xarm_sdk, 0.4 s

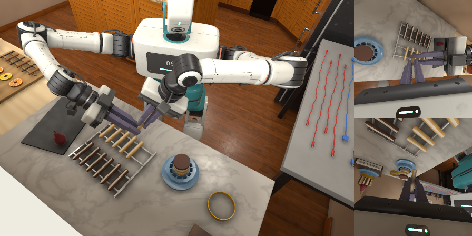R 417 -73 1045, 0 77 -64, -100 0 0, 14. L 417 -47 1085, 0 -47 -88, 0 -88 47, 9. Base. Camera 812 98 1618, -63 -6 -77, -15 99 5
right.set_servo_cartesian([417.0, -73.0, 1044.9, -179.7, 50.1, -89.6])
right.set_gripper_position(93)
left.set_servo_cartesian([417.1, -47.0, 1085.2, 151.7, 0.0, 0.0])
left.set_gripper_position(58)
base.move(0.0, 0.0, 0.0)

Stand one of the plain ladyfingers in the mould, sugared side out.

right.set_servo_cartesian([416.7, -75.8, 1047.3, -179.6, 50.2, -89.6])
right.set_gripper_position(179)
left.set_servo_cartesian([416.9, -44.6, 1086.8, 151.8, 0.0, 0.0])
left.set_gripper_position(43)
base.move(-0.1, 0.0, 0.0)
